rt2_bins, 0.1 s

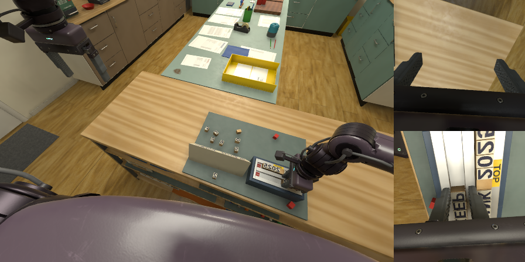R 339 -287 90, 0 0 -100, 98 -19 0, 27. L 433 397 397, 0 0 -100, 0 100 0, 110. Base. Camera 125 13 661, 55 10 -83, 19 -98 0

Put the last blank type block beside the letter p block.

0 129 128 135 128 128 128 193 128 128 128 128 128 128 0 128 128 128
